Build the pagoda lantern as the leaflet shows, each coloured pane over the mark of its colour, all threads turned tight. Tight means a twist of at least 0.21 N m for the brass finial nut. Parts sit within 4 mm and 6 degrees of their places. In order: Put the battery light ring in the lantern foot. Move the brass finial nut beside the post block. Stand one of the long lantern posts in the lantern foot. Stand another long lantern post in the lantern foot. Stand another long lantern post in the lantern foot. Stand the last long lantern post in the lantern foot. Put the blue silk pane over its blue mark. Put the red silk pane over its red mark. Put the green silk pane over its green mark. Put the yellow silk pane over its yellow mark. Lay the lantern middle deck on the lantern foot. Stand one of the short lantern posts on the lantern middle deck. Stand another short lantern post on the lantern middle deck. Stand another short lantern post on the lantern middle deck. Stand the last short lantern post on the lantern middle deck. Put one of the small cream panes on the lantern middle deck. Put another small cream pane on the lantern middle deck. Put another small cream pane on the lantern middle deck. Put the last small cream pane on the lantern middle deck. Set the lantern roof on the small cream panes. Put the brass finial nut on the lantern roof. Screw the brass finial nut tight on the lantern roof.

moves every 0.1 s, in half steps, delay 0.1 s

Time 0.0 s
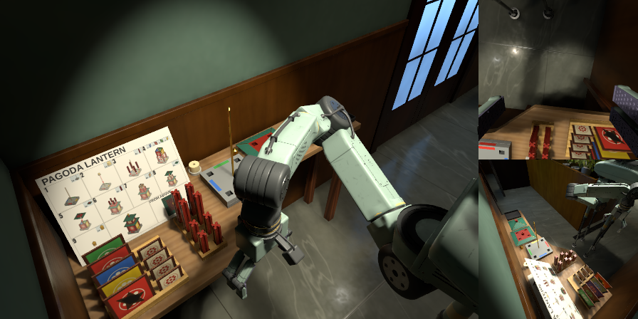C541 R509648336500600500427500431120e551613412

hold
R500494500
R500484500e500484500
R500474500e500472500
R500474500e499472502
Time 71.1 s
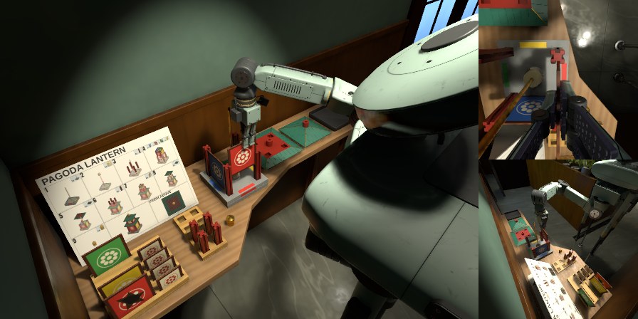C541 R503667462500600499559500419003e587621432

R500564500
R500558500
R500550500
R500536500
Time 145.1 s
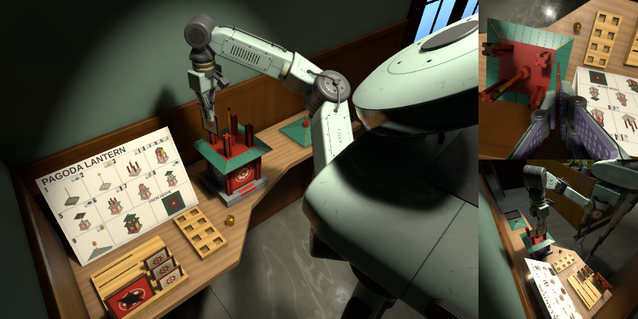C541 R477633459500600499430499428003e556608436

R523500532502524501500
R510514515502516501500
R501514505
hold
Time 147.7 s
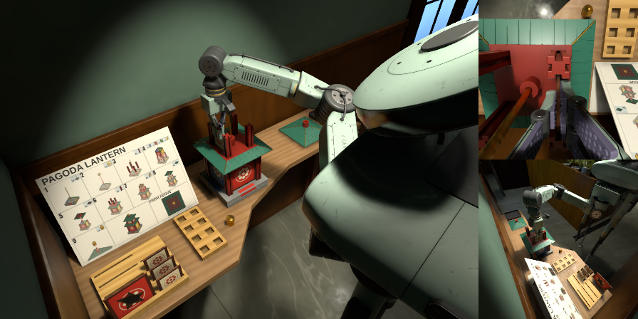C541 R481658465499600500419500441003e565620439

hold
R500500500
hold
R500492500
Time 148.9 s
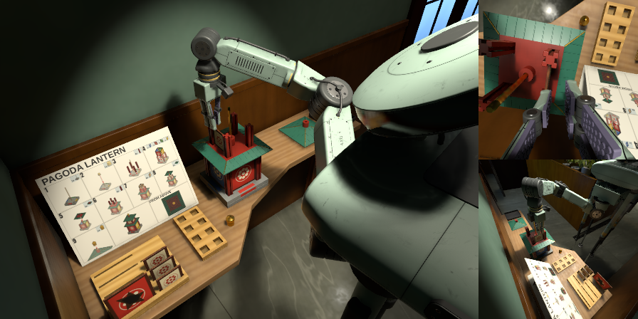C541 R476644461499600500433499425018e559614438

R437542437500464500500e459522510
R440544436499462502500e460522509
R444542434499464502500e459518506
R448542431500464500500
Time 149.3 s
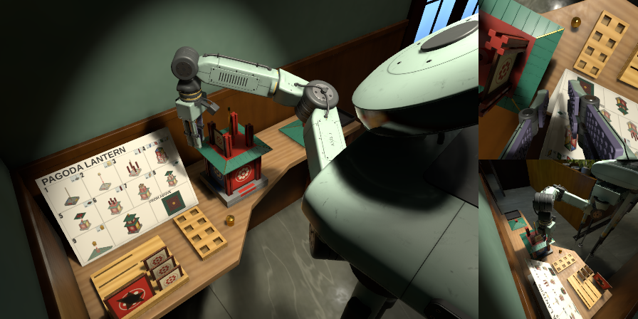C541 R464652447500600500457500410024e550617439

R449542432500464500500
R453542430498464499500
R456542429498464499500e458520500
R458542426499464502500e459518499
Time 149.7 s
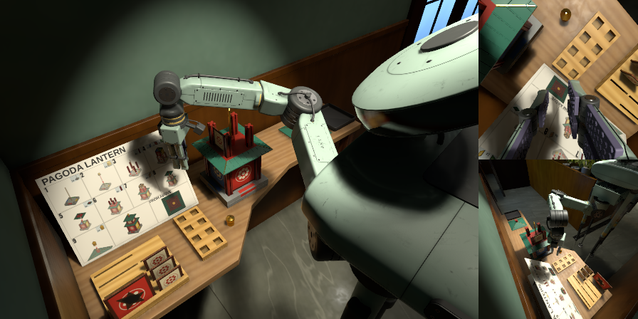C541 R453661432500600500483500402024e540622440

R462542424499464502500e457520498
R465542423500464500500e454522496
R466542421500464500500e449522493
R468542420500464500500e451522492
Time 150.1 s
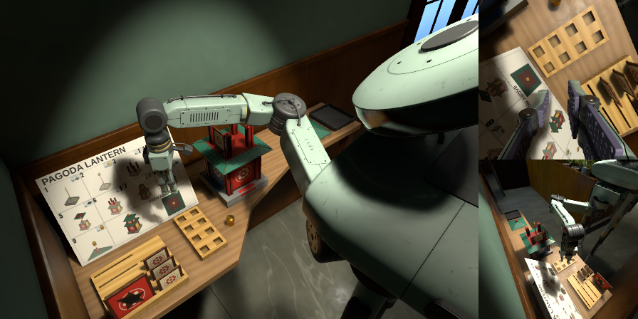C541 R444671416500600500510500401024e530626439

R472542418499464502500e451522489
R476542416499462502500e452522487
R478542417498464499500e451520485
R480544420498464499500e454518484
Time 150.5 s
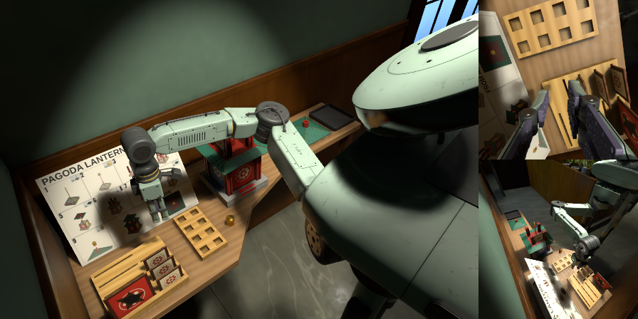C541 R438680398500600500537500407024e519631437

R485548435500466500500e460522485
R492542455499474502500
R496534476499482502500
R498520492499490502500
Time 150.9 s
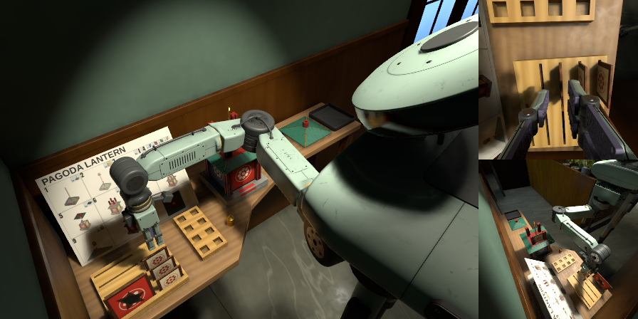C541 R435690384500600500558500419024e510636434

R499508497
hold
hold
R500514500
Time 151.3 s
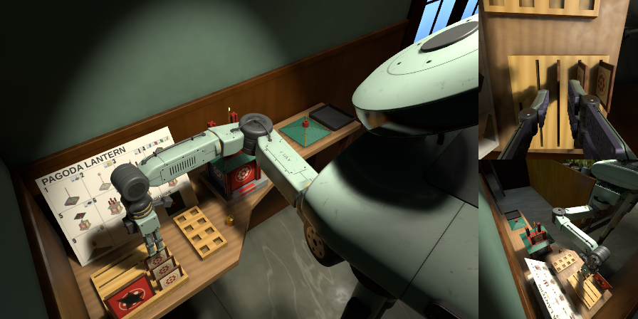C541 R435693382500600500562500422024e509637434

R498530499
R498544499
R500546500
R500534500
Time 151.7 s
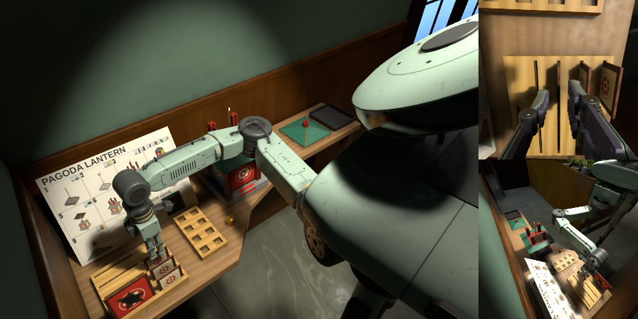C541 R434698382500600500562500421024e509641434

R500520500500500500476
R500510500
R500506500
hold
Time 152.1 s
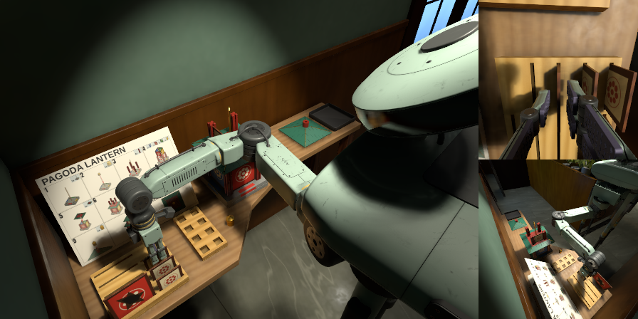C541 R434704382500600500562500421018e509644434

hold
hold
hold
hold
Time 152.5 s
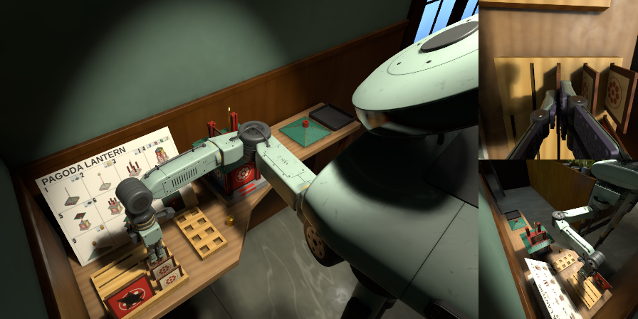C541 R434704382500600500562500421003e509644434

R500486500e503486502
R502466501e503476499
R510440506e510466503
R520422514e521464508
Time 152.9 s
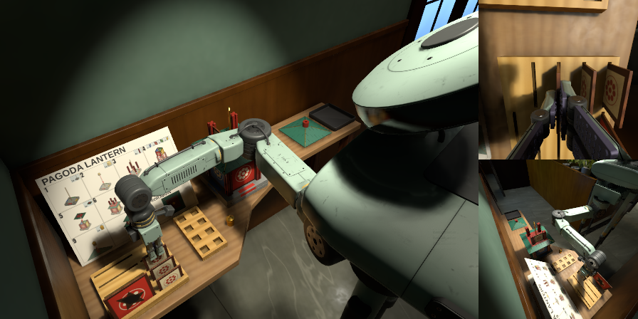C541 R435700382500600500562500422003e509641434

R536414529e542460516
R557424541e562466521
R570428551e577466523
R574432551
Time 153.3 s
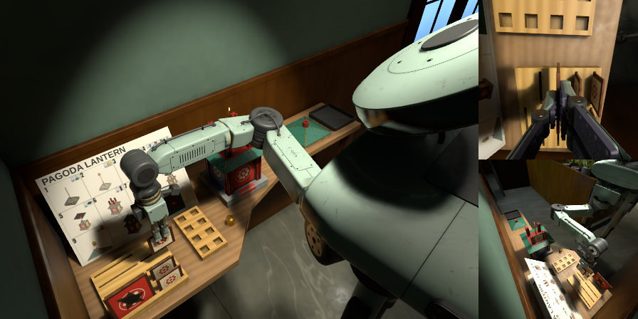C541 R441685387499600500562500422003e518633437

R575438554499502497500e590458514
R577440558e601444507
R578442561e598460503
R574442563e595462496
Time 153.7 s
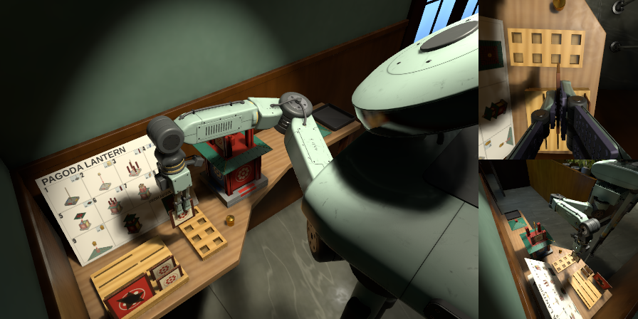C541 R459669400499600500561500421003e538624441

R568442569e592454487
R565442571501502498500e581466485
R561440576e570484488
R557440581e559486487
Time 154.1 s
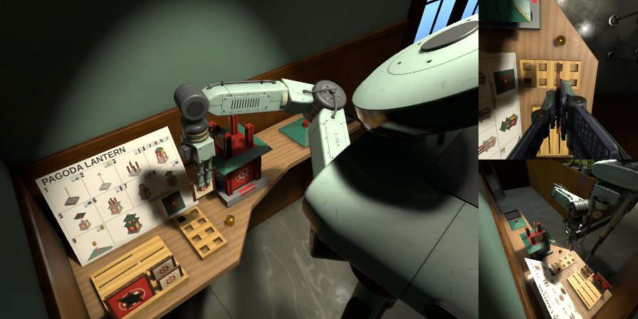C541 R472658412500600500561500421003e558617439

R551444579e557464476
R545444581501502498500e545462476
R542442586e531478483
R537444590e515488490
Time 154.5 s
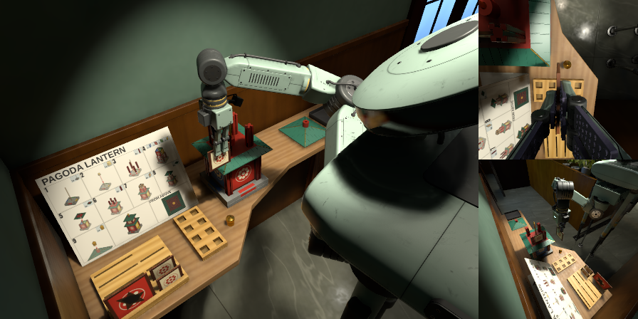C541 R485644432500600500560500420003e570611435

R537446594e507490492
R536452592500502500500e503490495
R535468589e501494498
R531488577e500498500
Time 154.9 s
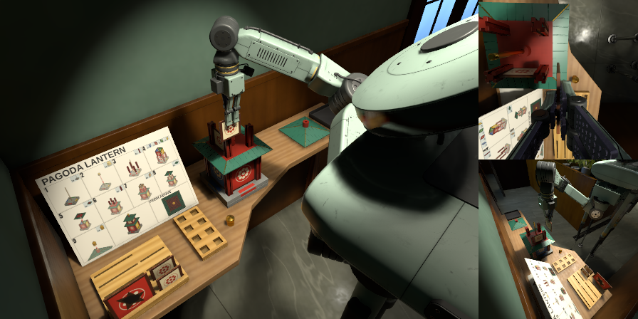C541 R493632452500600499560499420003e572609433

R520510552e506494494
R510522527e513488489
R502516508e509490493
R499506502
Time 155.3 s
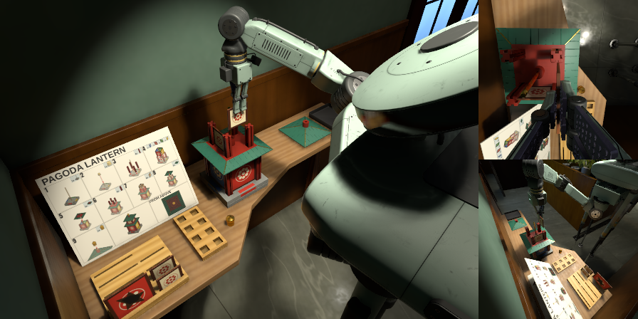C541 R497632463500600499559499420003e574608432

hold
hold
R500508500500502500500
R498516499
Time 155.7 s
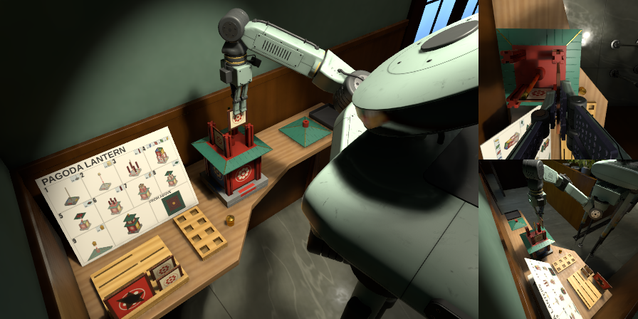C541 R497633464500600500559500420003e574607432

R498524499
R498524499
R500516500502500501500
hold
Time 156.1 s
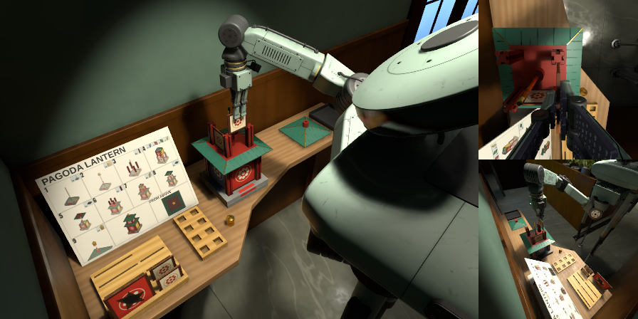C541 R497638463500600500559500419003e575610433

hold
hold
R500514500
R500530500
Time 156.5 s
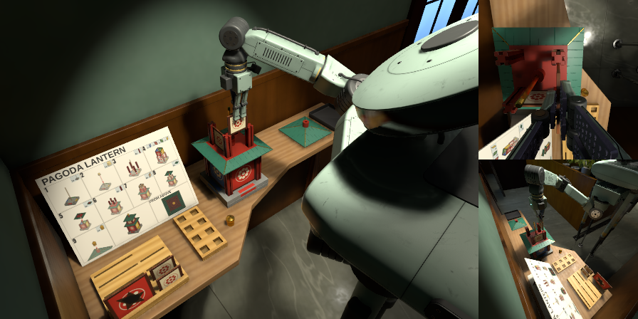C541 R497638464499600500559501419003e576610433

R499548502e510516503
R499560502
R500562500
R500558500500500500500
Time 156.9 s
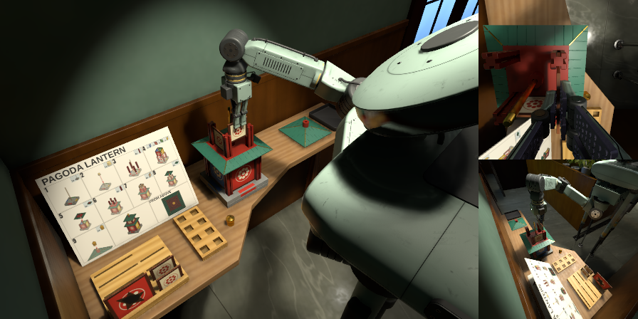C541 R497648464500600500559500419003e578614434

R500540500
R500526500
R501512498
hold
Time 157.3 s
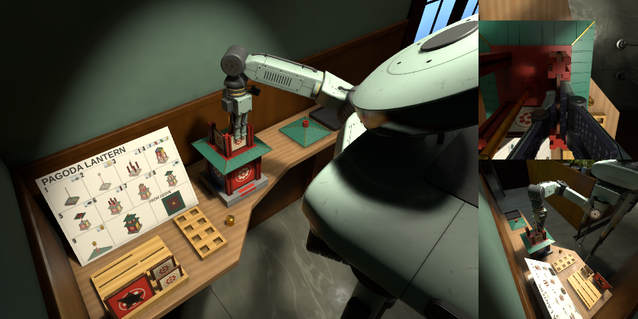C541 R497657464500600500559500419003e579620435

hold
hold
R500502500498500499511
hold
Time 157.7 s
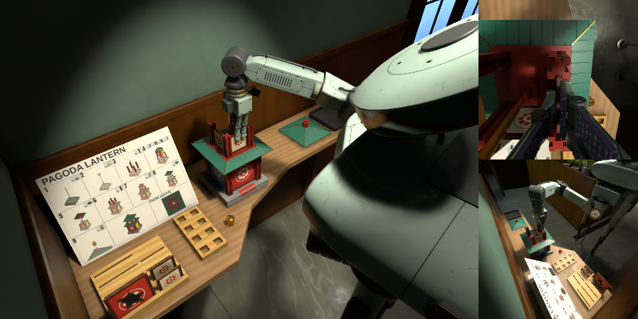C541 R497658464500600501559501419003e580620435

hold
hold
hold
hold
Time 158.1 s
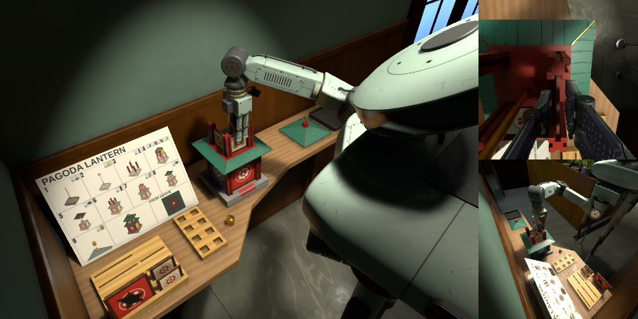C541 R497658464500600500559500419017e580620435

R500492500e500488496
R500480500
R499460497
R497440493
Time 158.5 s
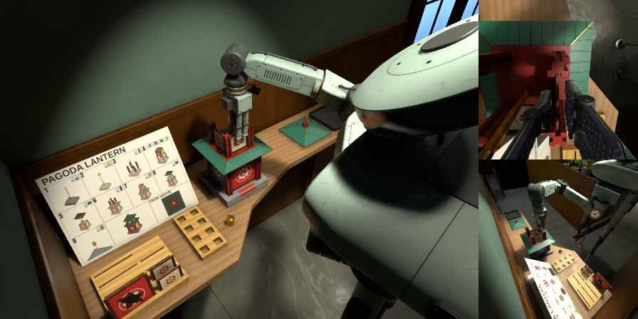C541 R497655463500600500559500419017e579618435

R484438476
R467456450500498500500e478466494
R454482428e476472497
R446506414e473486502
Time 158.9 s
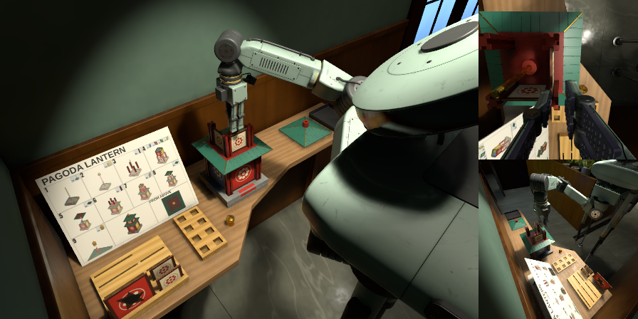C541 R492644456500600500559500420017e576612433

R443522412500500500507e468494507
R445532413500498500500e464498509
R445536413e460498509
R447540417e455500508
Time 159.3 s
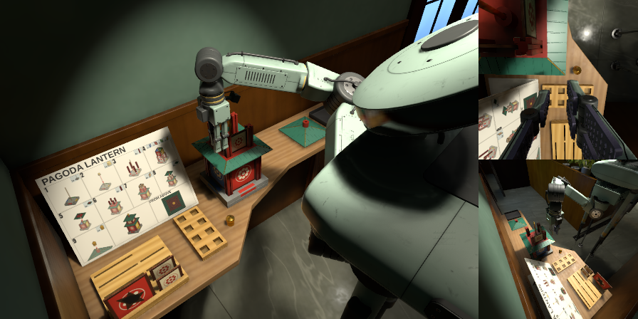C541 R480649437500600501560501420024e569609434

R447544417e451502508
R447544417e445500507
R448544420e439506508
R448546420499498502500e427534517
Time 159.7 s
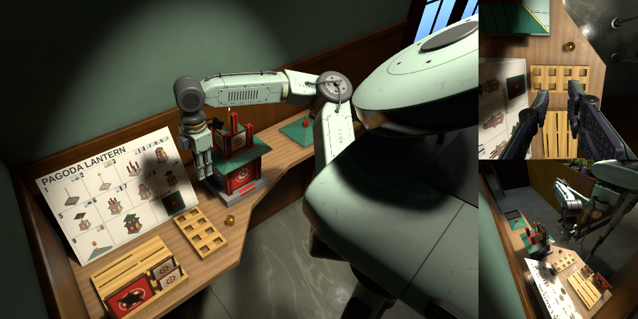C541 R469658418500600501560500420024e558609436

R448548420e424538515
R446550419e421522504
R448550420e421510495
R449552421e422510490
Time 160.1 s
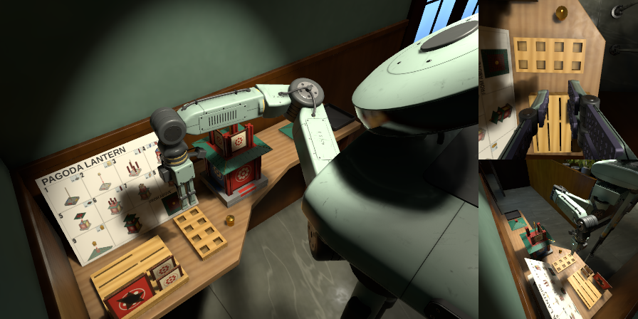C541 R457669400500600500561500421024e541614438

R450554424499498502500e419512487
R452556425e419518484
R454560428e421522481
R460562439e431522480
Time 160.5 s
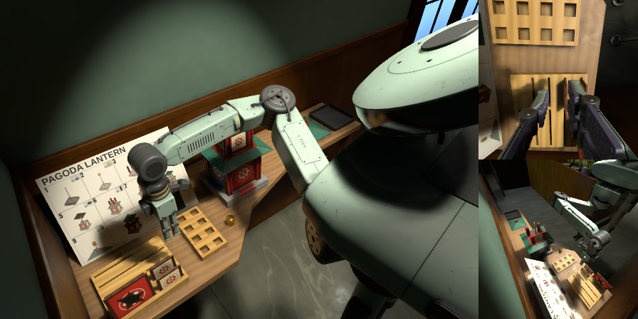C541 R447681383500600500562500421024e523617435

R469556454499498502500
R482542475
R492526490
R498510499
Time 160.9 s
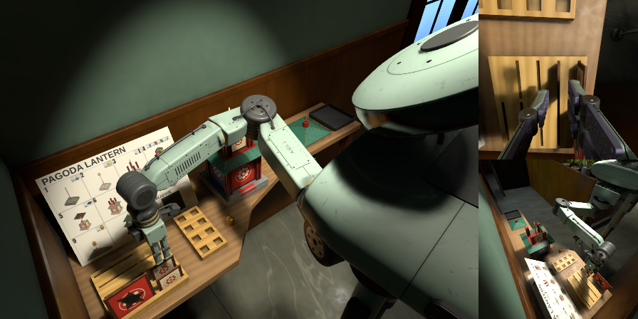C541 R441692375500600500562500422024e511622431

R500502500500500500500
hold
hold
R500514500
R500530500499500502500
